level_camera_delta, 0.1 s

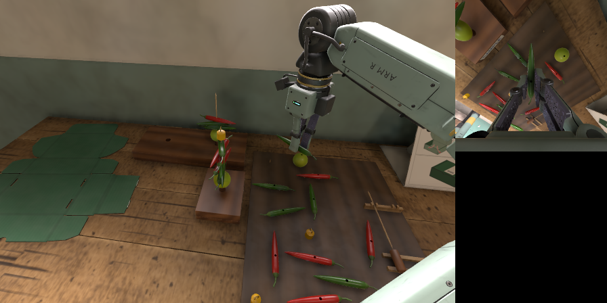R 169 333 423, 0 100 0, 77 0 64, 12. Base. Camera 1358, 0 65 76, 100 0 0

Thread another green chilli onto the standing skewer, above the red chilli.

R465477531501475500497
